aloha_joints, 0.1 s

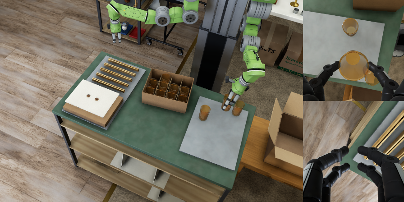R joints 66 -5 73 38 130 134 28, 268 -616 148, 0 0 -100, 81 59 0, 15, tips 19 -15 146, 18 15 147, -18 15 146, -18 -15 147. L joints 14 -22 95 40 82 -148 66, 491 208 233, 7 -33 -94, -98 -18 -1, 126, tips 18 98 131, 18 -104 128, -18 -33 148, -18 34 148. Torso joints 774. Base. Camera 1588 208 1482, -56 -23 -79, -42 91 3
[0.236, -0.380, 1.660, 0.703, 1.425, -2.582, 1.145, 1.00, 0.018, 0.098, 0.131, 0.018, -0.104, 0.128, -0.018, -0.033, 0.148, -0.018, 0.034, 0.148, 1.152, -0.090, 1.272, 0.660, 2.277, 2.337, 0.494, 0.12, 0.019, -0.015, 0.146, 0.018, 0.015, 0.147, -0.018, 0.015, 0.146, -0.018, -0.015, 0.147, 0.774, 0.000, 0.000, 0.000]

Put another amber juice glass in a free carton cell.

[0.113, -0.469, 1.684, 0.784, 1.465, -2.621, 1.215, 1.00, 0.018, 0.098, 0.130, 0.018, -0.104, 0.128, -0.018, -0.017, 0.145, -0.018, 0.019, 0.146, 1.151, -0.089, 1.270, 0.661, 2.278, 2.336, 0.495, 0.12, 0.019, -0.015, 0.146, 0.018, 0.016, 0.147, -0.018, 0.016, 0.146, -0.018, -0.015, 0.147, 0.775, 0.000, 0.000, 0.000]
